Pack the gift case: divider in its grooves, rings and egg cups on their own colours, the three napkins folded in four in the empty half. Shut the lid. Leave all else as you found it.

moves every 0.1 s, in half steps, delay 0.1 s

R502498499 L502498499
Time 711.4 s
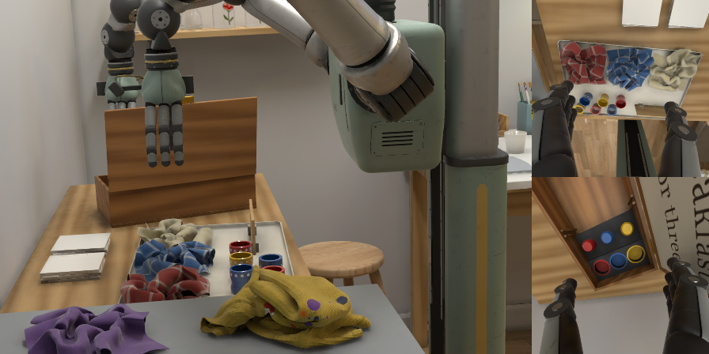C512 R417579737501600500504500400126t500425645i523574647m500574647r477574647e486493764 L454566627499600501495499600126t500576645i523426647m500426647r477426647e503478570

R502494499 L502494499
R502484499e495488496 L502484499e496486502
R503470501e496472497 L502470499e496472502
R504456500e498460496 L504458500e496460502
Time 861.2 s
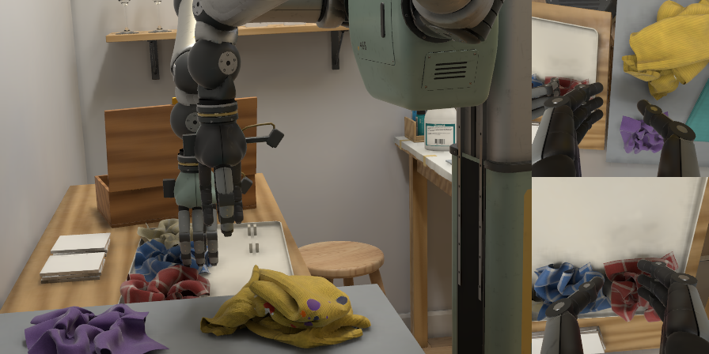C512 R468610607500600499505499400050t500466645i523533647m500533646r477533647e470502672 L481580557500600499513499401049t500534644i523467647m500467647r477467647e534480515

R503530501498500501500
R503526501
R501520502
R501516502
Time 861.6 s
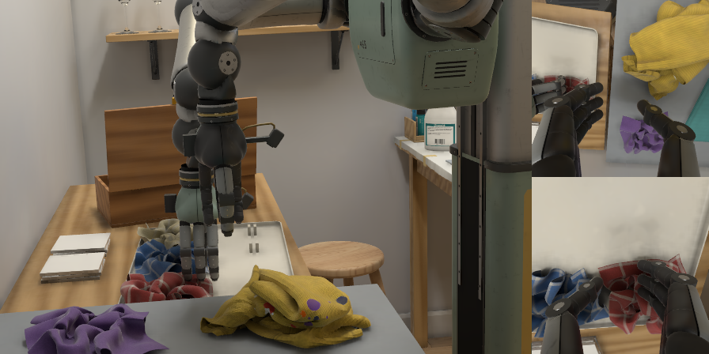C512 R469617606500600498505498400050t500466645i523533647m500533646r477533647e470506671 L481580557500600499513499401049t500534644i523467647m500467647r477467647e534480515

R501514502
R501512502
R502510504
R502506504
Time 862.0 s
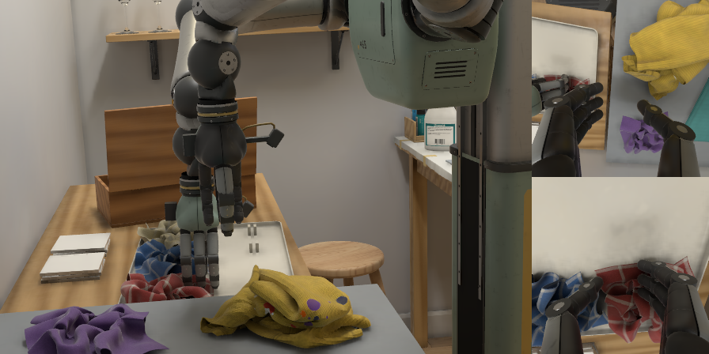C512 R469620606500600499505499400050t500466645i523533647m500533646r477533647e470509671 L481580557500600499513499401049t500534644i523467647m500467647r477467647e534480515

R501504502
hold
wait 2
R501500502
R501502502
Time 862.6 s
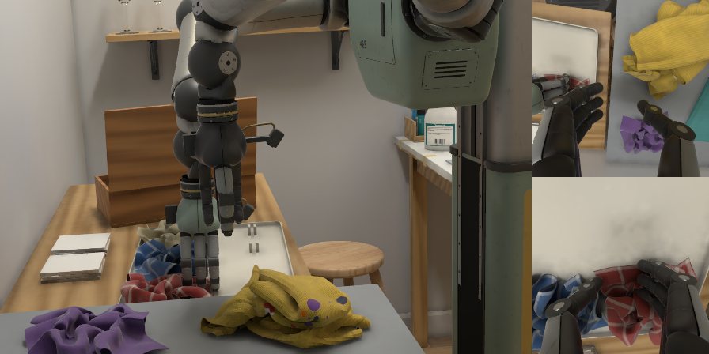C512 R469621606500600498505498400050t500466645i523533647m500533646r477533647e470510671 L481580557500600499513499401049t500534644i523467647m500467647r477467647e534480515

hold
hold
hold
hold
hold
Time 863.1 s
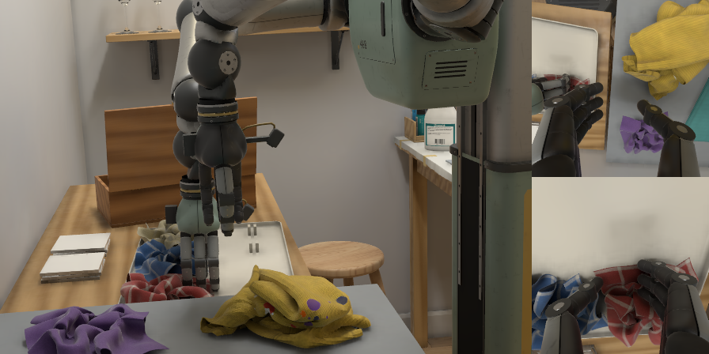C512 R469621606500600498505498400050t500466645i523533647m500533646r477533647e470510670 L481580557500600499513499401049t500534644i523467647m500467647r477467647e534480515

hold
Ri500499500
Rt500504500i500496500m500496500r500496500
Rt500505500i500495500r500495500
Ri500495500m500496500
Rt500505500i500495500m500496500r500495500
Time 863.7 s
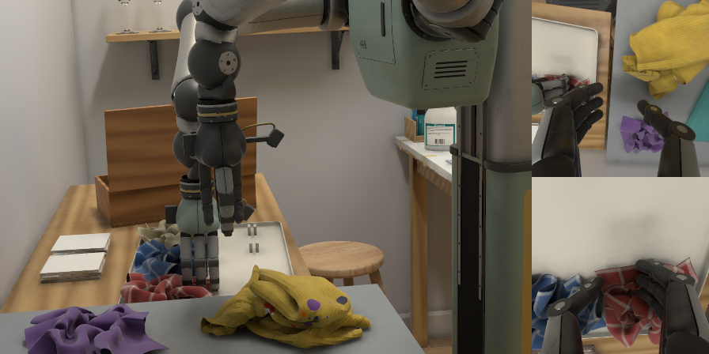C512 R469621606500600499505499400044t500468645i523529647m500530646r477530647e470510670 L481580557500600499513499401049t500534644i523467647m500467647r477467647e534480515

Rt500505500i500495500m500496500r500495500
Ri500495500m500496500r500495500
Rt500505500i500495500m500496500r500495500
Rt500505500i500495500m500496500r500495500
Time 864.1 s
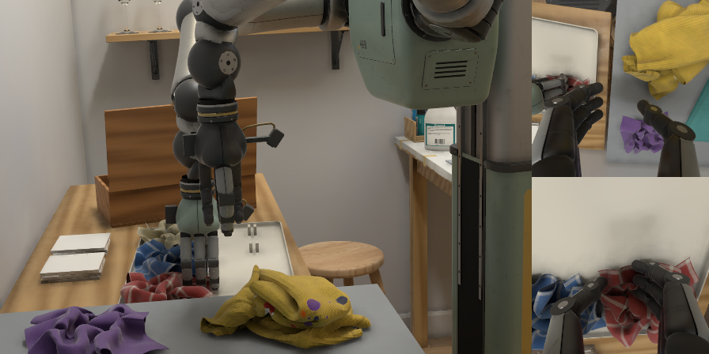C512 R468621606500600499505499400036t500472645i523524647m500526646r477525647e470510670 L481580557500600499513499401049t500534644i523467647m500467647r477467647e534480515

Ri500495500m500496500r500495500
Rt500504500i500495500m500496500r500495500
Rt500504500i500495500m500496500r500495500
Rt500504500i500495500m500496500r500495500
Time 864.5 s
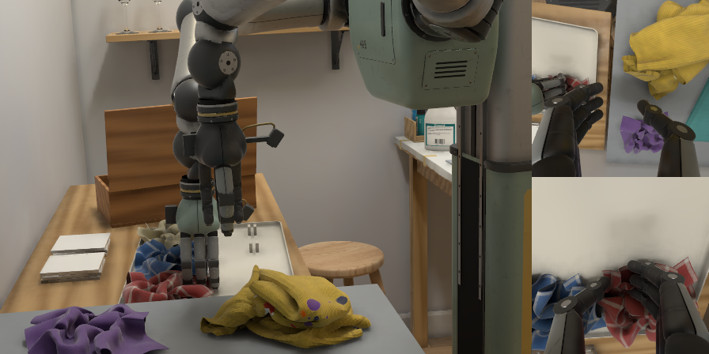C512 R468621606500600498505498400026t500477645i523518647m500521646r477520647e470510670 L481580557500600499513499401049t500534644i523467647m500467647r477467647e534480515

Rt500504500i500495500m500496500r500495500
Rt500504500i500495500m500496500r500495500
Rt500504500i500495500m500496500r500495500
Rt500504500i500495500m500496500r500495500
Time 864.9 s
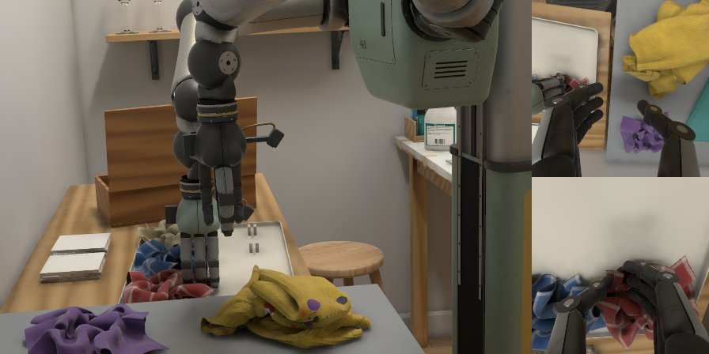C512 R468621606500600498505498400018t500481644i523513646m500516646r477514646e470510670 L481580557500600499513499401049t500534644i523467647m500467647r477467647e534480515

Rt500504500i500495500m500496500r500495500
Rt500504500i500495500m500496500r500495500
Rt500504500i500495500m500496500r500495500
Rt500504500i500495500m500496500r500495500
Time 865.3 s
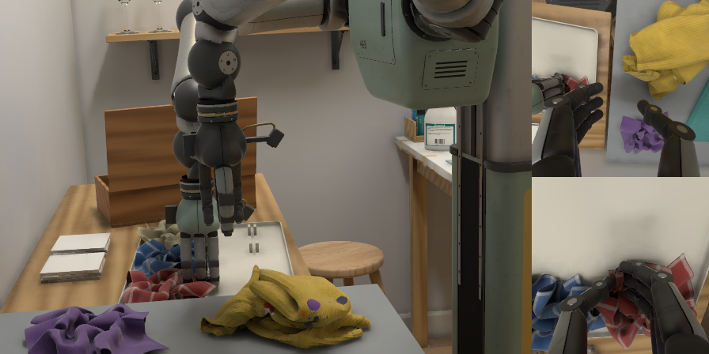C512 R469621606500600498505498400009t500485645i523507646m500512646r477509646e470510670 L481580557500600499513499401049t500534644i523467647m500467647r477467647e534480515

Rt500504500i500495500m500496500r500495500
Rt500504500i500495500m500495500r500495500
Rt500505500m500495500r500495500
Rt500505500m500495500r500496500
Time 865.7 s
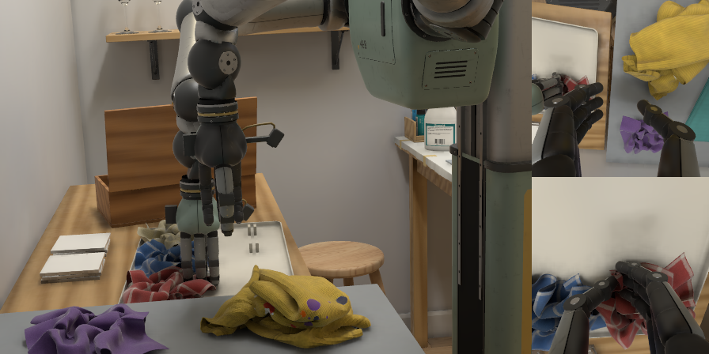C512 R468621606500600498505498400002t500488645i523502647m500508647r477504647e470510670 L481580557500600499513499401049t500534644i523467647m500467647r477467647e534480515

Rt500505500m500494500
R502502504t500503500m500493499
Rt500505498i500498499m500496498r500497499
Rt500512495i500495498m500492497r500494498
Rt500517491i500492496m500489495r500492496
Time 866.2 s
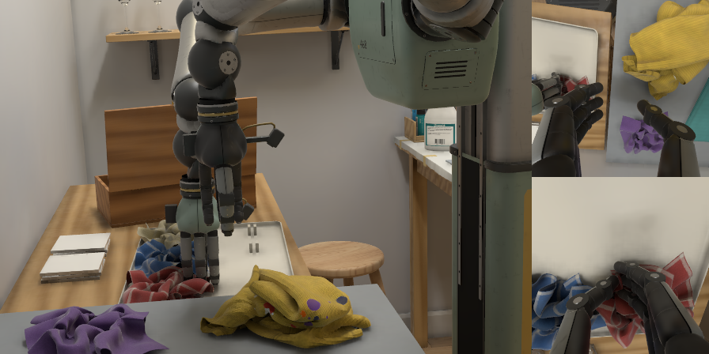C512 R468621606500600498505498400000t500489646i523500646m500507648r477501647e470510671 L481580557500600499513499401049t500534644i523467647m500467647r477467647e534480515

Rt500518491r500492496
hold
hold
Rt500516492
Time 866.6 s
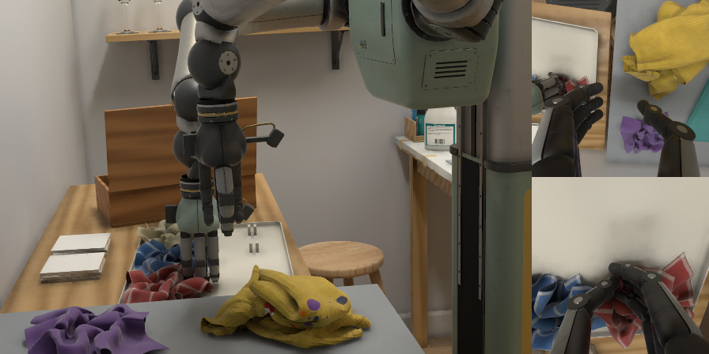C512 R468621606500600498505498400000t500491645i523493643m500509648r477496644e470510671 L481580557500600499513499401049t500534644i523467647m500467647r477467647e534480515

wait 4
R504500503
R504498503
R504494503
R505488504r500498499
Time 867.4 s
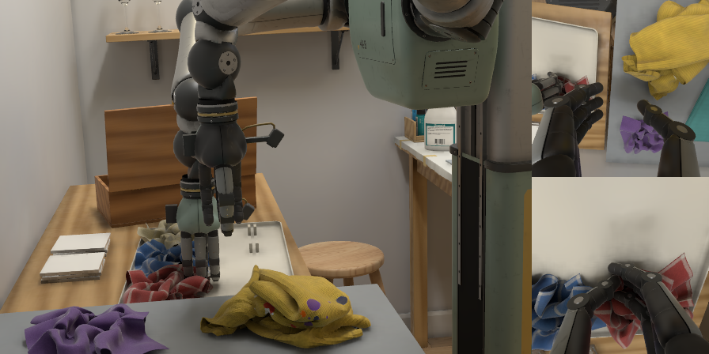C512 R469621606500600498505498400000t500492645i523493643m500509648r477494644e470510671 L481580557500600499513499401049t500534644i523467647m500467647r477467647e534480515

R506484506
R507482505m500486494
R509482509
R512482514
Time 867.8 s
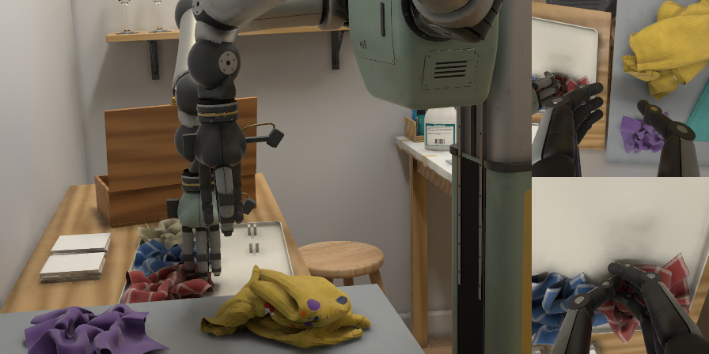C512 R469618607500600498505498400000t500494644i523492643m500510648r477492643e470508672 L481580557500600499513499401049t500534644i523467647m500467647r477467647e534480515

R515482519
R518484525e493484517
R521484530
R521484532
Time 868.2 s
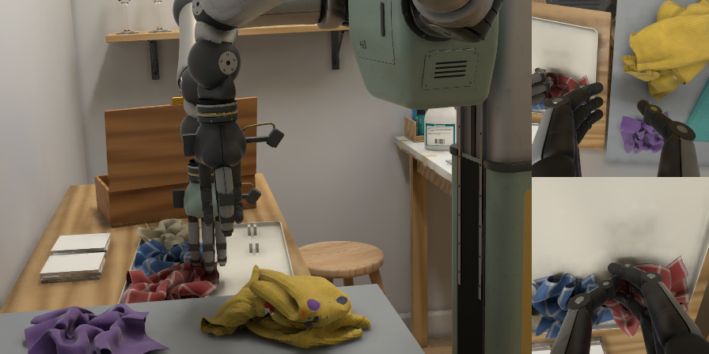C512 R472614610500600498505498400000t500494644i523492643m500511648r477492643e469505675 L481580557500600499513499401049t500534644i523467647m500467647r477467647e534480515

R521486532
R521488534
R519492535
R515496537
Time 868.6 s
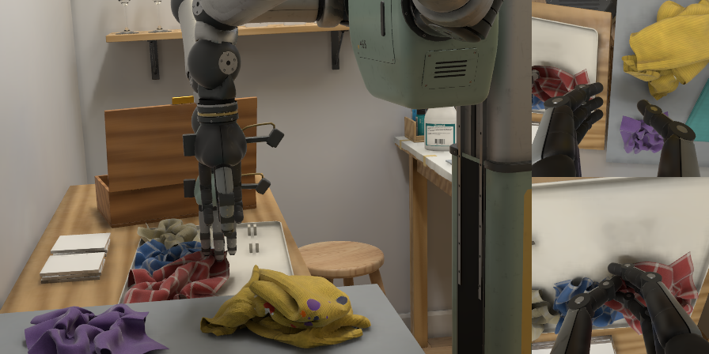C512 R477612617500600498505498400000t500494644i523492643m500511648r477492643e467503682 L481580557500600499513499401049t500534644i523467647m500467647r477467647e534480515

R515498540
R515498540
R512498535
R512500530
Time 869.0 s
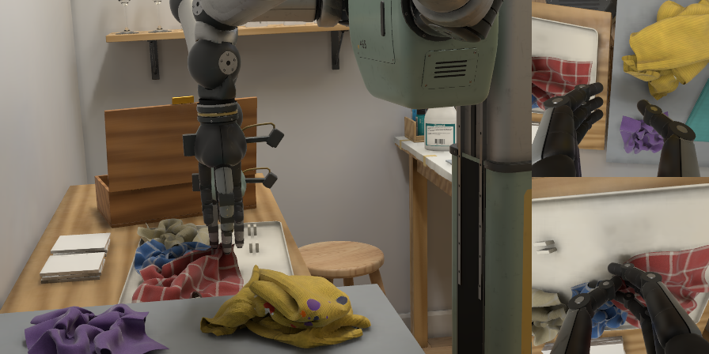C512 R480611625500600498505498400000t500494644i523492643m500511648r477492643e466502688 L481580557500600499513499401049t500534644i523467647m500467647r477467647e534480514

R509500520
R505498513
R502498508
hold
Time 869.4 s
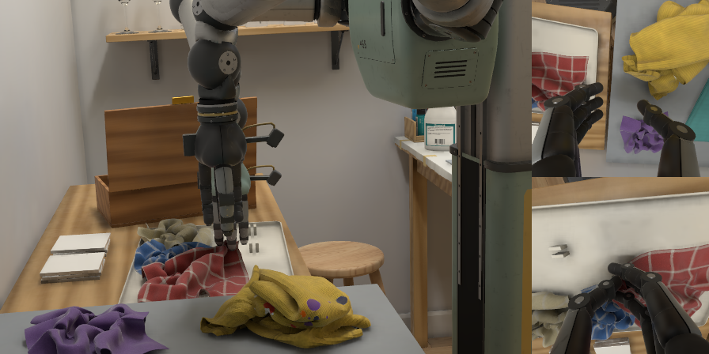C512 R481611629500600498505498400000t500494644i523492643m500511648r477492643e466502692 L481580557500600499513499401049t500534644i523467647m500467647r477467647e534480514

hold
L504500512
L505504527503498501500
L508510548
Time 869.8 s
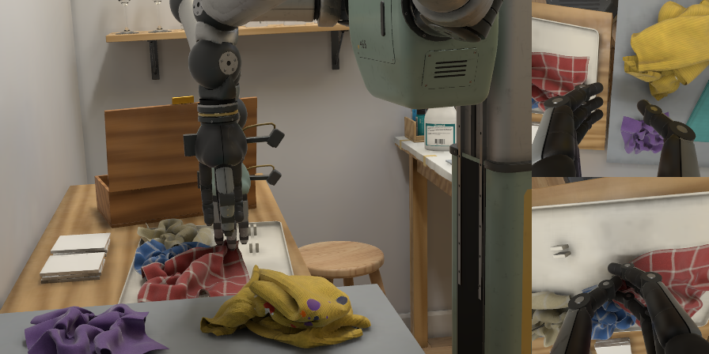C512 R481611630500600498505498400000t500494644i523492643m500511648r477492643e466502692 L481580558500600500513500401049t500534644i523467647m500467647r477467647e534480515

L510516565
L511520580501498502500
L513526588503496501500e447508540
L513532579
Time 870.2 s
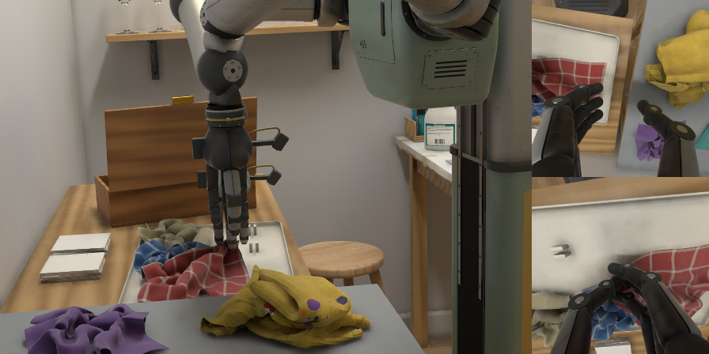C512 R481611630500600498505498400000t500494644i523492643m500511648r477492643e466502692 L483585573499600501515501401049t500534644i523467647m500467647r477467647e527482519

L511538567503498501500
L509548550
L506554533
L505560522
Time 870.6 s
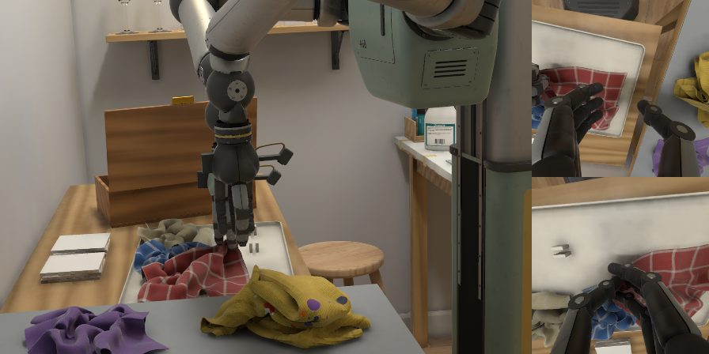C512 R481611630500600498505498400000t500494644i523492643m500511648r477492643e466502692 L485594586500600502516503401049t500534644i523467647m500467647r477467647e517486527

L505562518
L506556515e477534521
L505546513
L503532510
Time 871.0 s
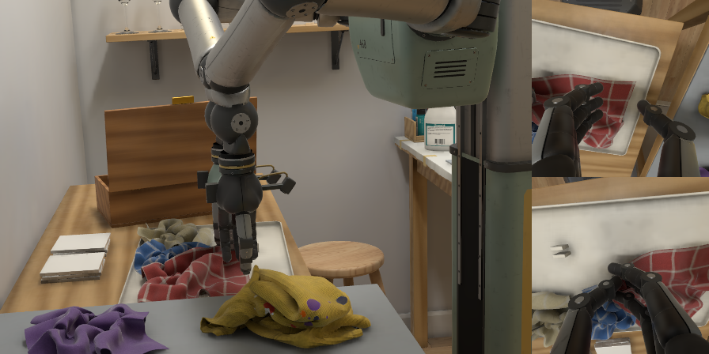C512 R481611630500600498505498400000t500494644i523492643m500511648r477492643e466502692 L486607589500600502516502401049t500534644i523467647m500467647r477467647e511494531

L503518505
L504508503
hold
L501498502
